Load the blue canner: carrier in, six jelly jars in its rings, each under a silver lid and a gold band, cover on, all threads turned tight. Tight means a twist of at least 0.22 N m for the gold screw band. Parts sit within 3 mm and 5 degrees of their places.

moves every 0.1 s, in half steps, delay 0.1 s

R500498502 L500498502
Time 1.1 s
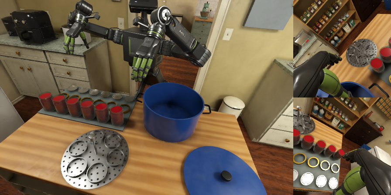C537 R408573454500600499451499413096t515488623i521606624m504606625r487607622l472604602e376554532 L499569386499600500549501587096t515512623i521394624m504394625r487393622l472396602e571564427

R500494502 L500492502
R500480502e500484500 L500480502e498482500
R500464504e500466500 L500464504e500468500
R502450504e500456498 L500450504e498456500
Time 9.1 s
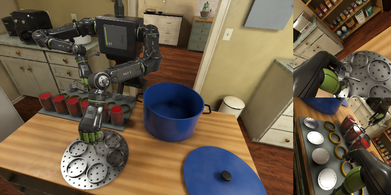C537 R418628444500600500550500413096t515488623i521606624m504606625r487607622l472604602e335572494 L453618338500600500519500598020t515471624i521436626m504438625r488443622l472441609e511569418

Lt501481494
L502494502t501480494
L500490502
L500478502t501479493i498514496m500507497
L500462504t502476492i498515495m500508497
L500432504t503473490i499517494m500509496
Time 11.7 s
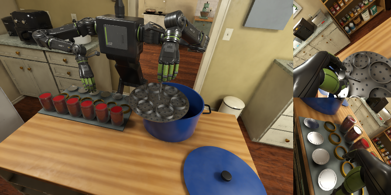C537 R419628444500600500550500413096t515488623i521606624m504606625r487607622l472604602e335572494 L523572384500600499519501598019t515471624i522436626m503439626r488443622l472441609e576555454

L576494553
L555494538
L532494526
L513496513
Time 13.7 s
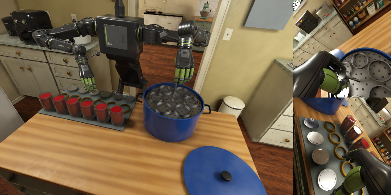C537 R418628444500600500549500413096t515488623i521606624m504606625r487607622l472604602e335572494 L540583393501600499513501599019t517471624i521435626m504439625r488443622l472441609e586555477

L500598502498500498500e505502516
L500596502t502474491e502506506
L498588502
L498566504
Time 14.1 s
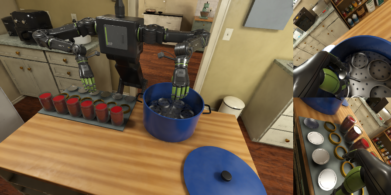C537 R418628444500600500550500413096t515488623i521606624m504606625r487607622l472604602e335572494 L540606393501600498513501599019t517471624i521436626m504439625r488443622l472441609e587555480

L498542504
L498516504
hold
hold
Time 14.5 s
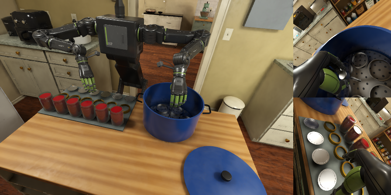C537 R418628444500600500550500413096t515488623i521606624m504606625r487607622l472604602e335572494 L540615393501600498513502599019t516471624i521436626m504439625r488443622l472441609e587555480

hold
L498492502
hold
L498492500t501474490
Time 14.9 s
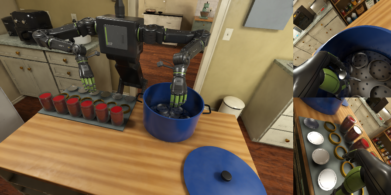C537 R418628444500600500549500413096t515488623i521606624m504606625r487607622l472604602e335572494 L540615393501600498513501599019t516471624i521436626m504439625r488443622l472441609e587555480

hold
hold
hold
L496494504500504500500
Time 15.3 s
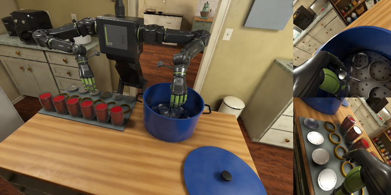C537 R418628444500600500549500413096t515488623i521606624m504606625r487607622l472604602e335572494 L540614393501600498513501599019t515471624i521436626m504439625r488443622l472441609e587556480

L494498504500508500500
L496502502
L498504502
hold
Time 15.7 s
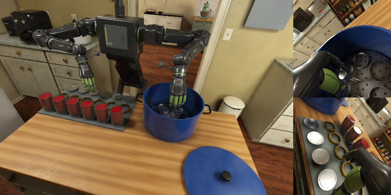C537 R418628444500600500550500413096t515488623i521606624m504606625r487607622l472604602e335572494 L539616393501600499516501599019t515471624i521436626m504439625r488443622l472441609e587556480

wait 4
L500496504
hold
hold
L498496504
hold
hold
L498490504
L498486504
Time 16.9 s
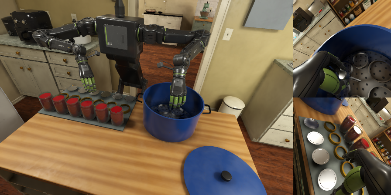C537 R418628444500600500549500413096t515488623i521606624m504606625r487607622l472604602e335572494 L539616393501600498516501599019t515471624i521436626m504439625r488443622l472441609e587555480

L498486502
L498490502500498500500
L498496502
L496502502
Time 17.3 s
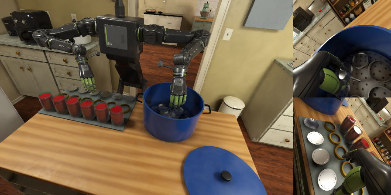C537 R418628444500600500550500413096t515488623i521606624m504606625r487607622l472604602e335572494 L539615394501600499515501599019t515471624i521436626m504439625r488443622l472441609e587555480

L498502504
L498498504
hold
hold
L498500502500498500500t501487496i499510497m501504498
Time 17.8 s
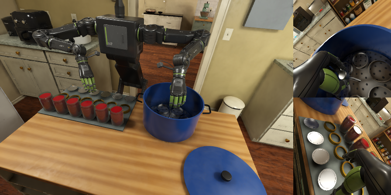C537 R418628444500600500549500413096t515488623i521606624m504606625r487607622l472604602e335572494 L539616394501600499515501599019t515471624i521436626m504439625r488443622l472441609e587555480

L498498502500496500500t500501500i500501500m500501500
Lt500502500i500498500m500498500r500498500l500498500
L498496504t500503500i500496500m500496500r500495500l500495500
Lt500508500i500490500m500490500r500484500l500486500
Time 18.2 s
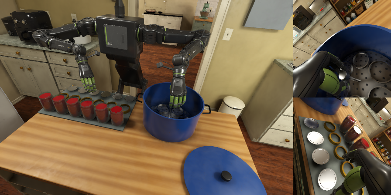C537 R418628444500600500549500413096t515488623i521606624m504606625r487607622l472604602e335572494 L539616394501600499514501599023t515474624i522434626m504438625r488442622l472440609e587555479

L500496502t500520500i500479499m500474499r500478500l499478501
Lt500520500i500480499m500480500r500475500l498475500
Lm500485500l501485499
Lr500490499
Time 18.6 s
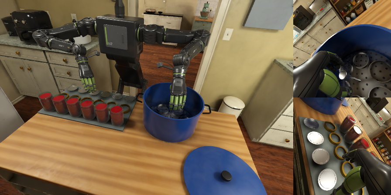C537 R418628444500600500549500413096t515488623i521606624m504606625r487607622l472604602e335572494 L539616394501600499514501599064t515493624i522413625m504415625r487416622l470413610e587555480

Ll502497499
L498496504
L498482504
L498462502
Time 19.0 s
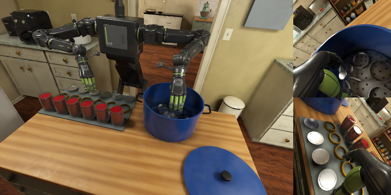C537 R418628444500600500550500413096t515488623i521606624m504606625r487607622l472604602e335572494 L539616394501600499514501599071t515496624i522410625m503411626r487410621l473409609e587555480

L494432504500496500500
L487406509500490500500
L462412525500486500500
L431440543500482500500
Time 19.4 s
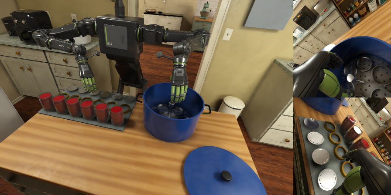C537 R418628444500600500550500413096t515488623i521606624m504606625r487607622l472604602e335572494 L538600395501600498509502600071t515496624i522410625m503411626r487410621l473408608e587555480

L411470552500478500500
L403488551502478500500
L398496541502478500500
L396498533500478500500e446512381
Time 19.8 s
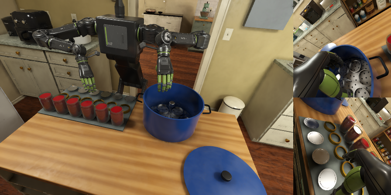C537 R418628444500600500549500413096t515488623i521606624m504606625r487607622l472604602e335572494 L519595405501600499493501600071t515496624i522410625m503411626r487410621l473408608e584557470

L388500530500478500500e421510367
L380502530500480500500e395506361
L380522536502480500500e377496370
Re500504500 L387544546500478500500e368480391
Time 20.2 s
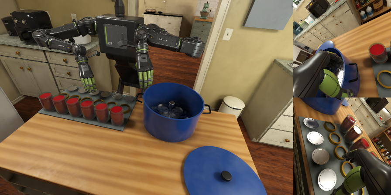C537 R418628444500600500549500413096t515488623i521606624m504606625r487607622l472604602e335572494 L495596411500600499478501597071t515496624i522410625m503411626r487410621l473408608e568559443

L411568552498478500500e378478418
L439588554498478500500e392480443
L464602557500478502500e403490458
L482602557500478502500e406496468
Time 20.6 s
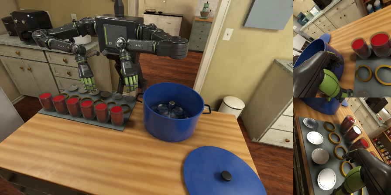C537 R418628444500600500549500413096t515488623i521606624m504606625r487607622l472604602e335572494 L478613422501600499462501593071t515496624i522410625m503411626r487410621l473408608e542555424

L497576552500482502500e426498479
L509554544500486500500e455512487
L510528527500492500500
L507512512
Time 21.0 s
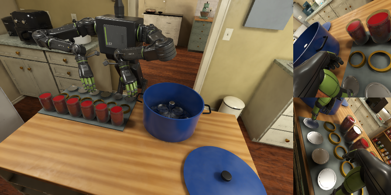C537 R418628444500600500549500413096t515488623i521606624m504606625r487607622l472604602e335573494 L477628432500600500451501587071t515496624i522410625m503411626r487410621l473408608e527555419

hold
hold
hold
hold
hold
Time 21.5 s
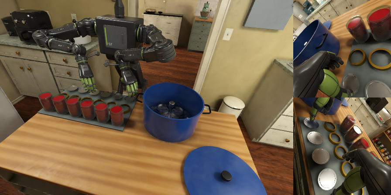C537 R418628444500600500550500413096t515488623i521606624m504606625r487607622l472604602e335573494 L478629433500600500451500587071t515496624i522410625m503411626r487410621l473408608e526557419

L502498500
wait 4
Lt500502501i498496501m501510497r500504500l500501500
Lt500508501i496491501m501528486r500522494l502514503
Lt500513499i495488499m502542463r501545473l504537495
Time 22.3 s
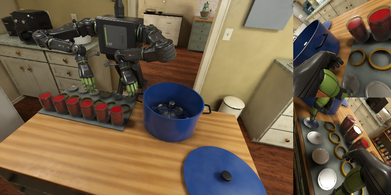C537 R418628444500600500549500413096t515488623i521606624m504606625r487607622l472604602e335573494 L478629432500600500451500587071t515497624i521409625m504413625r487411621l473409609e526557419

Lt500512498i495489498m502531457r502541455l507551470
Lt500508498i497493498m502515470r501523455l504535452
Li499497499m501503489r501506474l501511463
Lm500501494r501501494l499499481
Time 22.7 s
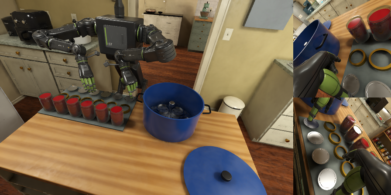C537 R418628444500600500549500413096t515488623i521606624m504606625r487607622l472604602e335573494 L478629432500600500451500587071t515511623i515394624m506455581r489459577l479463580e526557419

Lr500500498l500498495
Lr500500498l500499497
Ll501500498
Ri499500500m500491500r500498500 Lr500500498
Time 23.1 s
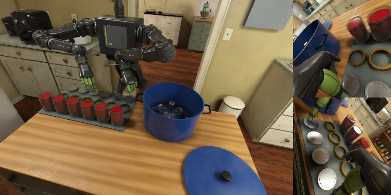C537 R418628444500600500549500413096t515488623i521606624m504606625r487607622l472604602e335573494 L478629432500600500451500587072t515513623i515394624m506456575r490460567l478461561e526557419

Ri497500500m500470494r500475500l501490505
Ri495500500m501448474r501445484l504460505
Ri495500500m502450454r502442458l507438483
Rm502472458r502464448l506450456
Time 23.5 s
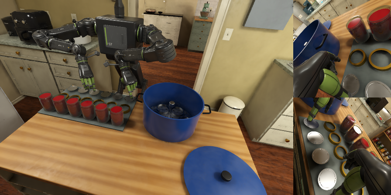C537 R418628444500600500549500413080t515488623i517605624m505561608r488562613l475575609e335573494 L478629432500600500451500587072t515512623i515394624m506456575r490460566l479461560e526557419

Rr501489463l503478457
Rr501499485l500499478
Rr501500496l500500494
Rr500500499l501500498
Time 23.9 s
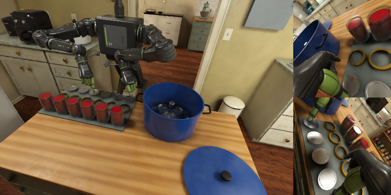C537 R418628444500600500549500413072t515488623i515605624m506544575r490540567l479539564e335573494 L478629432500600500451500587072t515512623i515394624m506456575r490460566l479461560e526557419

R500500502t500504502i500492502l501500496 L502500502t500495502i500508502
R503510508t500507502i500491503 L502510506t500494501
R505524514t500516504i500480504m500500498r500500498l500500497 L505524512t500490502i500515503m500500498r500500498l500500499
R505542520t500505501i500496500m500500499r500500499l500500499 L509542517t500494500i500504500m500500499r501500500l500499500
R505554522t500501499r500500501 L513554521t500493502i500506501r501500500
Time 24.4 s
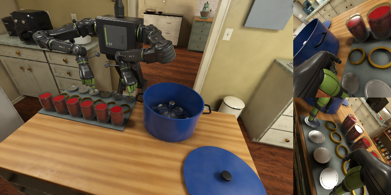C537 R418630445500600500549500413059t515496625i515594627m506544574r490540566l479539559e335575494 L478632433500600500451500587060t515506624i515404626m506456574r490460566l479461559e526559419

R505548516m500500501r500500501 L509550515t501483502i501515501m500500498r500499498l500500498e490532501
R502532506t500500499 L505534508t500497500i500502500m500500501r499500500l500501500
R500516502t500513501i501486501m500500499r500500499l500500499 L502516502t500490500i500508500m500500499r499500499l500500499
Rt500501500i500501500m500499500r500501500l500500501 Lt500489499i500510499m500500497r500500497l501500497
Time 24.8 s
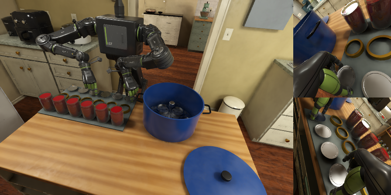C537 R419640448500600500550500413057t515497624i515595626m506544574r490540566l479539559e336581497 L480642436500600500451500587043t516493626i516415627m506456573r490459564l479461558e524566419

Ri500504499r500500501l500500501 Lt500508499i500491499m500500501r500500501l500500501
Rm500500501r500500501 Lt500512498i500486498
Rt500503499i500498499 Lt500508499i500493499
R502502500t500511500i500488500 Lt500500499i500502499m500500499r500499500l501500500
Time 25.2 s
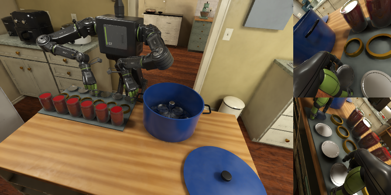C537 R419641448500600500550500413055t515499625i515595625m506543574r490540566l478539560e336581497 L480642436500600500451500587051t515498625i515408626m506457573r490460565l478461559e524566419

R500504500t500502500i500497500 L502500500i500503500m500500501r500500501l501500500
R500504500t500502500i500496500m500500498r500500498l501500499 Lt500492500m500500501
Rt500504500i500496500m500500499r500500499 Lt500498500i500503500m500500499r500500499l500500499
R502498502t500504500 Lt500497500i500504500m500499500r500499500l500500501
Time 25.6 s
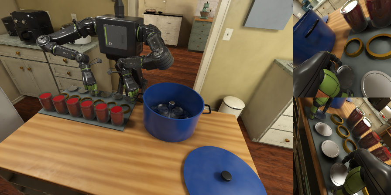C537 R419642448500600500550500413046t515505625i515588625m506544574r490540566l479539560e336582497 L480643436500600500451500587049t515497624i515409625m506457574r490460566l479461559e524566419

Rt500504500m500500501r500500501 Lt500496500i500505500m500500501r500500501l500500501
Rt500501500r500501500 L498498500i500505500m500500501r500500501
R500494502m500500499r500500499 L494494496t500496500i500505500
R500480502m500500498r500500498l500501499 L491480493t500499500i500502500m500500499r500500499l500500499
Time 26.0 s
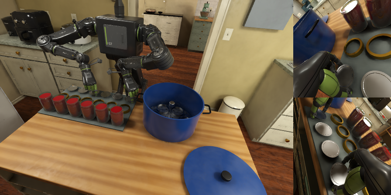C537 R419642448500600500550500413042t515507624i515585625m506544574r490540566l479539559e336582497 L480643436500600500451500587042t515492624i515414625m506456575r490460566l479461560e524566419

R500462498t500502500i500497500m500500498 L489460489m500500498r500500498l500500498
R497438482l500500499e495458484 L490436477t500498500i500502500m500500498r500500498
R494418464m500500499e496442476 L489418461m500500498r500500498
R488414445i500498500 L493416448l501499499
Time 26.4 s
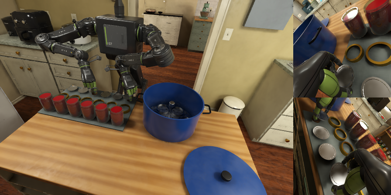C537 R419634446500600500549500413042t515507624i515584625m506544572r490540564l479540558e335577495 L478635432500600500451500587042t515492624i515415625m506456573r490460565l478461559e525561419

R485424431 L496422442
R485432419 L496432434500498502500e533446516
R482442413 L491440426
R480456407 L486454415500500500500
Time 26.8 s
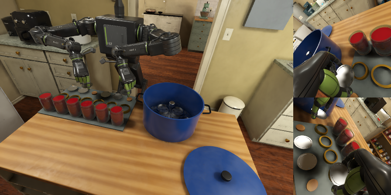C537 R415618432500600500549500413042t515507624i515584625m506544571r490540564l479539558e336566490 L476619420500600500451500587041t515492624i515415625m506456572r490460564l479460558e533548421

R480470403e525478460 L482470405
R479486399e531488456 L479486401
R477496401e531496458 L480494403
R483502423 L485500423
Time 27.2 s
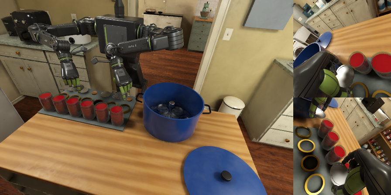C537 R411611410500600501550500413042t515507624i515584625m506544571r490540564l479539558e341561481 L472612399500600500451500587041t515492624i515415625m506456572r490460564l479460558e533544422

R489500449 L489500449
R494496476 L494498476
R498498496
hold
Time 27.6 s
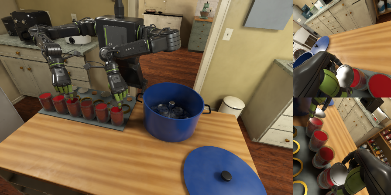C537 R408611398500600501550500413042t515507624i515584625m506544571r490540564l479539558e346562476 L469612387500600500451500587041t515492624i515415625m506456572r490460564l479460558e530545421

hold
hold
hold
hold
R500500502
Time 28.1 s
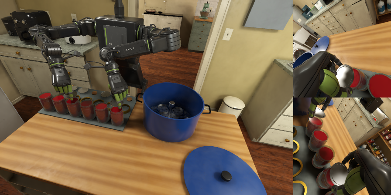C537 R408611398500600500549500413042t515507624i515584625m506544571r490540564l479539558e346562476 L469612387500600500451500587041t515492624i515415625m506456572r490460564l479460558e531545421

hold
hold
hold
R500514500 L494514498e488504495
R500530500 L490530497e484508493
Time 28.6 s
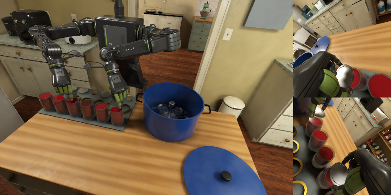C537 R408612398500600500549500413042t515507624i515584625m506544571r490540564l479539558e346562476 L469612387500600500451500587041t515492624i515415625m506456572r490460564l479460558e531545421

R498536500 L492536497
R498530500 L498532500
R500518502 L500520502
R502510504 L502510504
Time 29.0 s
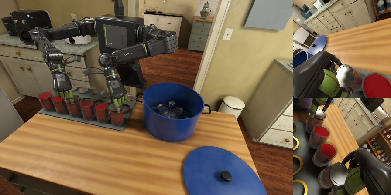C537 R408619397500600500549500413042t515507624i515584625m506544571r490540564l479539558e346565476 L468619386500600500451500587041t515492624i515415625m506456572r490460564l479460558e528548420

hold
hold
Lt500498500
hold
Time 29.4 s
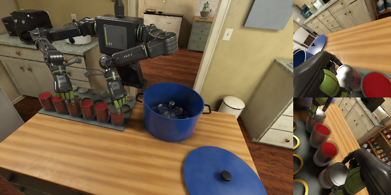C537 R408620397500600500549500413042t515507624i515584625m506544571r490540564l479539558e346566476 L468621386500600500451500587041t515492624i515415625m506456572r490460564l479460558e528549420

L500498502
R500498502500498500500t500501500i500499500 L500498502500498500500t500499500i500501500
R500498502500496500500t500499500i500501500 L500498502500496500500t500501500i500499500
R500496502t500496500i500503500 L500496502500496500500t500503500i500496500
R500492502t500494500i500505500 L500492502t500505500i500494500
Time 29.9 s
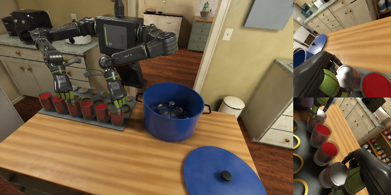C537 R408620397500600500551500414043t515507624i515585625m506544571r490540564l479539558e346566476 L468621386500600500449500586043t515493624i515415625m506456572r490460564l479460558e527549420

R500480502t500492500i500510500m500500501r500500501l500500501 L500478502t500509500i500491500m500500501r500500501l500500501
R500468506t500495500m500500502 L500468506t500507500m500500502r500500502
R497466522m500500502r500500502l500500501 L497468522500502500500t500504500
R493470545498502500500l500500501 L495472544500504500500l500501501
